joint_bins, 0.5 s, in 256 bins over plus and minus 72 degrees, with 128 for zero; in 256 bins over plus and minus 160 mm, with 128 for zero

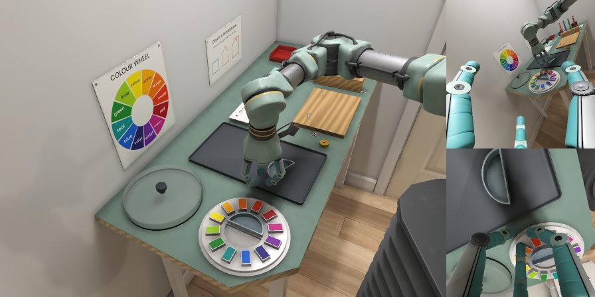R joints 70 63 -73 119 -138 117 104, 411 -329 870, -1 -3 -100, -1 100 -3, 23, tips 0 -19 147, 17 10 146, -17 10 147. L joints 22 40 -7 125 -92 68 -147, 425 107 1051, 23 -97 -7, -97 -22 -4, 142, tips 0 82 147, 71 -41 147, -71 -41 147. Torso joints 328. Base. Camera 476 229 1460, 4 -75 -66, -100 0 -6

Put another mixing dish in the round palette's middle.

123 153 128 128 141 110 87 41 128 128 128 128 128 128 128 128 128 128 128 128 128 128 128 128 255 128 128 128 128 128 128 128 128 128 128 128 128 128
